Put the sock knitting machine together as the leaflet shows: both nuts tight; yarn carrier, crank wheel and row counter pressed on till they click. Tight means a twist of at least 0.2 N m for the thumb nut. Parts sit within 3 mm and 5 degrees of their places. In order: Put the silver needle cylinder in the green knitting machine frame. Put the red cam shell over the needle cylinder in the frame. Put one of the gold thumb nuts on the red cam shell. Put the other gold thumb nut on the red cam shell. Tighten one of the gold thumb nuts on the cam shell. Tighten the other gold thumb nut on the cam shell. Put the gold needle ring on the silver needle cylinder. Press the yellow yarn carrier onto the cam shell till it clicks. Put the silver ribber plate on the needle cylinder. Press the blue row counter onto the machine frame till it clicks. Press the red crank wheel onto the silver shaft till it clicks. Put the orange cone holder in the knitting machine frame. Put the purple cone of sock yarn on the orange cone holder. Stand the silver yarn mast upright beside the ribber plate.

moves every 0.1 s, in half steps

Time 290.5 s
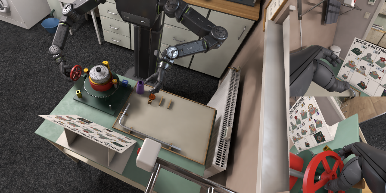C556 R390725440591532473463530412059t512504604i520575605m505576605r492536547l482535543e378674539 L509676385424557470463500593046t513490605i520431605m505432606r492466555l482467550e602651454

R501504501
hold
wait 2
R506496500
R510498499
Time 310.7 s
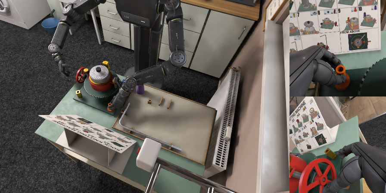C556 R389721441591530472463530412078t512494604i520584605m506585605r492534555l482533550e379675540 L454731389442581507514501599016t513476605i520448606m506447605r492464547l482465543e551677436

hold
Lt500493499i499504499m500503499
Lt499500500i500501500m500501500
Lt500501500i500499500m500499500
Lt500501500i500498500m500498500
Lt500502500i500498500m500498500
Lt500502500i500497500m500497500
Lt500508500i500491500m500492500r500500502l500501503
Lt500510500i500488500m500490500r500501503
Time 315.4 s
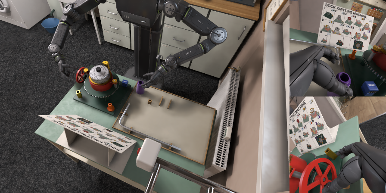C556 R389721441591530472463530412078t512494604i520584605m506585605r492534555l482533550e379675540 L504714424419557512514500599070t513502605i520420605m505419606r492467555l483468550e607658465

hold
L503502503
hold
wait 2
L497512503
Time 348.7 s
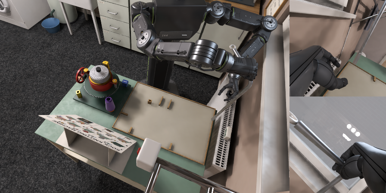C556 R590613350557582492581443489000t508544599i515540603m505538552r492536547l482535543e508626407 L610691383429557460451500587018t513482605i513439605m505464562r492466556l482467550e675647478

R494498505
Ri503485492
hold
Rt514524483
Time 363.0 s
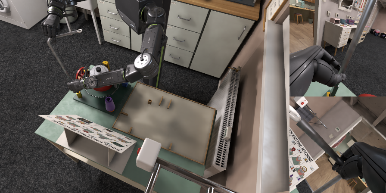C556 R400636416490581443504443418000t508544599i515540603m505538552r492536547l482535543e385644527 L398705411450559563580504560002t514472604i515454606m506462553r491464547l482465543e506647394

R514500498501500504500 L504500502501500504500
R514500498501500504500 L504500502501500504500
R514500498 L504500502501500504500
R514502498501500504500 L504500502501500504500
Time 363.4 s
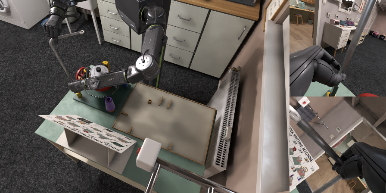C556 R402636415488582443505444418000t508544599i515540603m505538552r492536547l482535543e385643525 L399705411449557564580505560002t514472604i515454606m506462553r491464547l482465543e507650394

R514502498 L504502502501500504500
R514504498501500504500 L506502500501500504500
R514504498501500504500 L506502500501500504500
R514502498 L504502502
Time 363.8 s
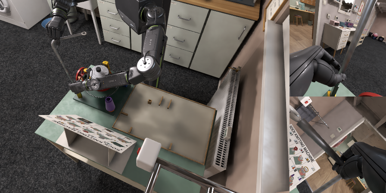C556 R404637414486582444507445417000t508544599i515540603m505538552r492536547l482535543e386643524 L400705410447555564580507560002t514472604i515454606m506462553r491464547l482465543e509652395

R514502498503500503500 L504502502503500503500
R514502498 L506502503501500504500
R514504498501500504500 L506502503501500504500
R513506499 L506504500501500504500
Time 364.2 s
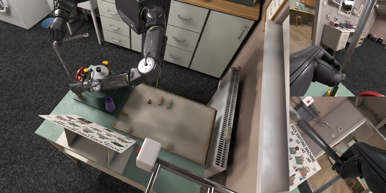C556 R406638413485582445507446416000t508544599i515540603m505538552r492536547l482535543e387643522 L400706410446554565580508560001t514472604i515454606m506462553r491464547l482465543e510654395

R513506499500500503500 L504506502
R507510502 L504508502
R504510502 L503510503
R501512504 L503510503
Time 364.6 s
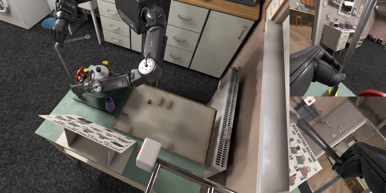C556 R408639413483582445508446416000t508544599i515540603m505538552r492536547l482535543e387644521 L401708410446553565580508560001t514472604i515454606m506462553r491464547l482465543e511656395

R501512504 L501512504
R500514503 L501512504
R500514503 L500512503
R500512503 L501512501
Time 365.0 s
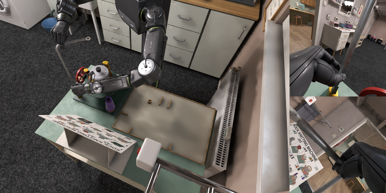C556 R408642412484582445508446416000t508544599i515540603m505538552r492536547l482535543e387646522 L401710410446553565580508560001t514472604i515453606m506462553r491464547l482465543e510657396

R501512504 L501512501
R501512504 L501512504
R501512504 L501510504
R501512504e498502504 L501510504
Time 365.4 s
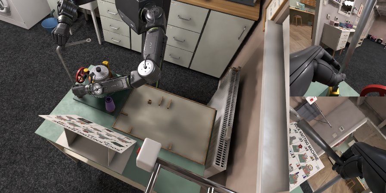C556 R408645413484582445508446416000t508544599i515540603m505538552r492536547l482535543e387647522 L401713410446553565580508560001t514472604i515453606m506462553r491464547l482465543e510659396

R501510504 L501508501
R501508504 L501508501
R500506503
L501502504
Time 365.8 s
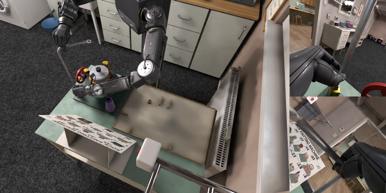C556 R408646413483582445508446416000t508544599i515540603m505538552r492536547l482535543e387647523 L401714410446553565580508560001t514472604i515453606m506462553r491464547l482465543e510660397

hold
R503500503
hold
hold
R501500504t511516491i502490495 Lt503486495i502515494
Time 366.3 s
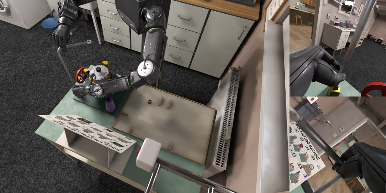C556 R408646412483582445508446416000t508544599i515540603m505538552r492536547l482535543e387648522 L401715410446553565580508560001t514472604i515453606m506462553r491464547l482465543e510661397

Rt503504498i500497499 Lt501497499i500504499
Rt500499500i500501500 Lt500501500i499499500
Rt501499500i500501500 Lt500502500
Rt502499500i500502500 Lt500502500i499499499
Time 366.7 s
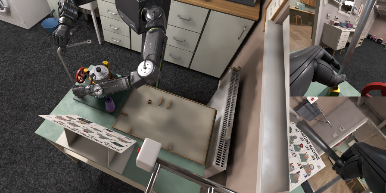C556 R408647413484582445508446416000t506542600i515541603m505538552r492536547l482535543e387648523 L401714410446553565580508560004t514474605i515451606m506462553r491464547l482465543e510661397

Rt502499500i500503500 Lt500502500i500498500
Rt503491502i499510501m500500502r500500501l500500501 Lt500506500i499491499m500501502r500500501l500500501
Rt504481504i498521502m500500504r500498505l501498502 Lt499511500i499486499m500500503r500501504l500502504
Rt505475505i498524503m500499508r500499504l500499504 Lt499515500i499484499m500500505r500501503l500501503
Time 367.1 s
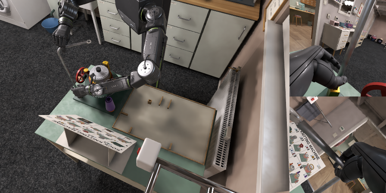C556 R408647413484582445508446416000t508534602i514551604m505538554r492535548l482534544e387648523 L401714410446553565580508560014t513480605i514443605m506463555r491465549l482466544e510661397

Rt504478503i499517502l500499503 Lt499511500i499488500m500500505r500501505l501502503
Rm500500506r500500502 Lt500505500m500500505r500500503l501501504
Rt502493500m500500503l500500501 Lm500500504
Rt501497500r500500502l500500501 Lr500500502
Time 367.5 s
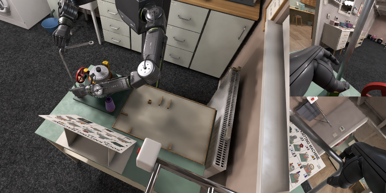C556 R408647413484582445508446416027t512512605i513567606m505537562r492534552l482533547e387648523 L401715410446553565580508560030t513490605i513432605m506463561r492465553l482468549e510661397

Rl500500501
Rt500499500r500500502l500500501 Ll500500501
Rl500500501 Lr500501501
Rr500499502l501500502
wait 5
L506498497
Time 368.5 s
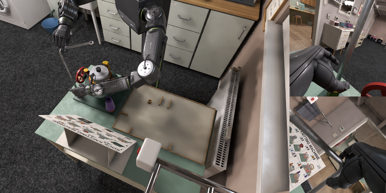C556 R408647413484582445508446416029t513511605i513567606m505537562r492533555l482533550e387648523 L401715410446553565580508560030t513490605i513432605m506463562r492466555l482468550e510661397

L516498482
L530490467
L542468454
L543442452
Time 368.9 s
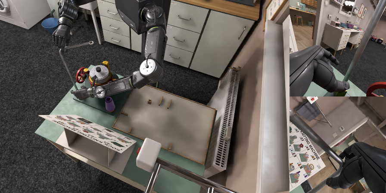C556 R408647413484582445508446416029t513511605i513567606m505537562r492533555l482533550e387648523 L406712404445553565580509560030t513490605i513432605m506463562r492466555l482468550e512657396

L535412465500498500500
R501492507 L529400479501492499500
R502476514 L534408487501482499500
R506456524 L544430489503470497500
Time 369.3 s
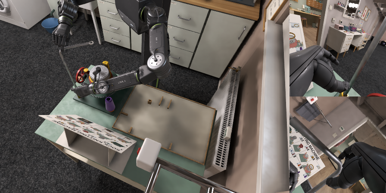C556 R408645414484582445508446416029t513511605i513567606m505537562r492533555l482533550e387647523 L412696399441553562575508565030t513490605i513432605m506463562r492466555l482468550e521645393

R507440537 L553454487503464497500
R504436551 L559472484503460497500
R493446566 L560480483502460496500
R481464577 L560484483502458496500
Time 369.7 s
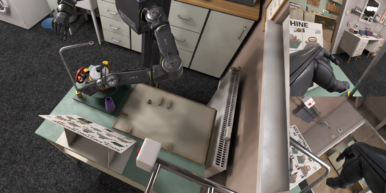C556 R408635422483582445508446416029t513511605i513568606m505537562r492533555l482533550e384642527 L421692395430553547558505581030t513490605i513431605m506463562r492466555l482468550e536650396

R473482585 L557482482500460497500
R468494586 L557482482501460499500
R465498586 L557482482501460499500
R468500581 L557484482503458497500
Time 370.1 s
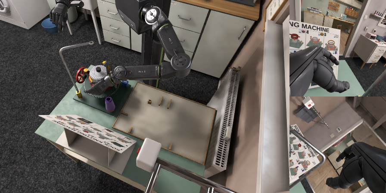C556 R403633436483582445508445417029t513511605i513568606m505537562r492533555l482533550e381643540 L431689391421554529537503593030t513490605i513431605m506463562r492466555l482468550e546650399

R473498571e490498575 L556484484502458496500
R479500557 L556484484502458496500
R486500535 L556484484502460496500
L554484485503462497500
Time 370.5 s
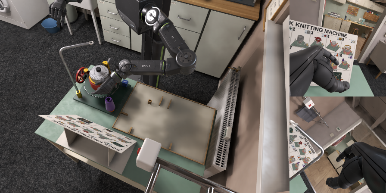C556 R399634445484582445508446417029t513511605i513568606m505537562r492533555l482533550e379643551 L440686387418556510513502599030t513490605i513431605m506463562r492466555l482468550e552647401

L547488486503464497500
L541490489503468497500
L533492491500474497500
L526494495500482497500
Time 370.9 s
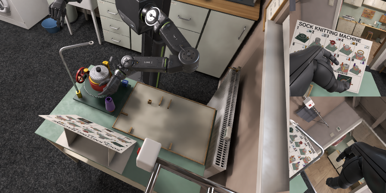C556 R399634445484582445508446416029t513511605i513568606m505537562r492533555l482533550e379643552 L447684385418557497496500600030t513490605i513431605m506463562r492466555l482468550e555644402

L514496498
hold
L503498500500498500500
hold
hold
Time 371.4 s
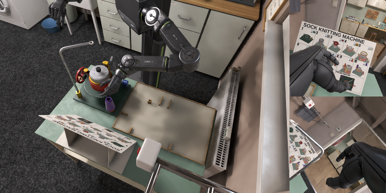C556 R399634445484582445508446416029t513511605i513568606m505537563r492533555l482533550e379643552 L449684384418557493492500600030t513490605i513431605m506463562r492466555l482468550e555644402

hold
hold
hold
R500498503
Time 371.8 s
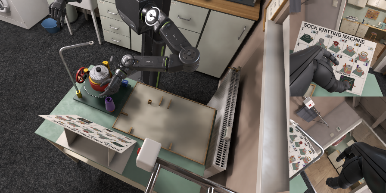C556 R399634445484582445508446416029t513511605i513568606m505537563r492533555l482533550e379643552 L449684384418557493491500600030t513490605i513431605m506463562r492466555l482468550e555644402

hold
hold
hold
hold
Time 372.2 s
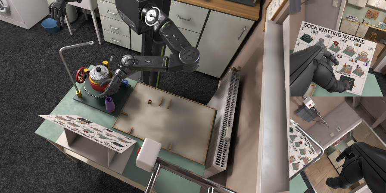C556 R399634445484582445508446416029t513511605i513568606m505537563r492533555l482533550e379643552 L449684384418557493492500600030t513490605i513431605m506463562r492466555l482468550e555644402

done
